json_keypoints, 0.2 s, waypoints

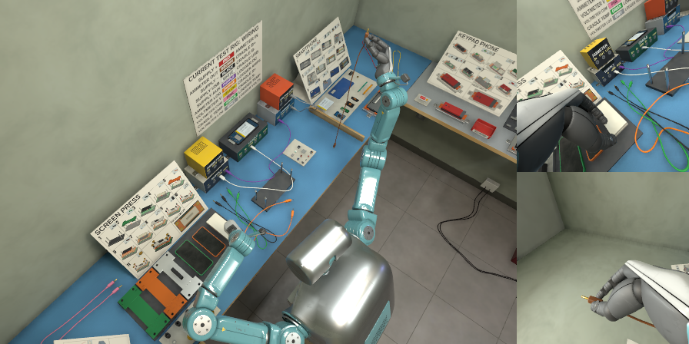R 466 -613 697, 79 20 58, 24 -97 0, 1, tips 16 35 124, 16 56 125, 6 45 62. L 531 47 137, -3 -17 -98, -98 19 0, 13, tips 15 -27 125, 15 -66 125, 6 -44 75. Base. Camera 120 415 1474, 34 -41 -85, -78 -62 -1
{"right": {"points": [370.6, -637.0, 627.6, 463.3, -602.9, 696.7, 468.3, -623.0, 696.7], "thumb": [16.4, 34.9, 124.0], "index": [16.0, 56.3, 125.2], "middle": [6.4, 45.1, 62.5]}, "left": {"points": [535.0, 68.0, 255.5, 515.3, 50.3, 137.3, 547.3, 44.0, 137.4], "thumb": [14.6, -27.3, 124.8], "index": [15.1, -65.9, 125.3], "middle": [6.4, -43.8, 74.7]}, "base": [0.0, 0.0, 0.000]}

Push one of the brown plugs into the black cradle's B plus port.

{"right": {"points": [370.6, -637.0, 627.7, 463.3, -603.2, 696.7, 468.2, -622.7, 696.7], "thumb": [17.5, 42.0, 121.9], "index": [17.0, 49.0, 123.3], "middle": [6.4, 45.1, 62.4]}, "left": {"points": [534.9, 68.0, 255.5, 515.1, 50.4, 137.3, 547.4, 44.0, 137.4], "thumb": [14.7, -27.2, 124.7], "index": [15.0, -66.7, 125.3], "middle": [6.3, -43.7, 74.7]}}
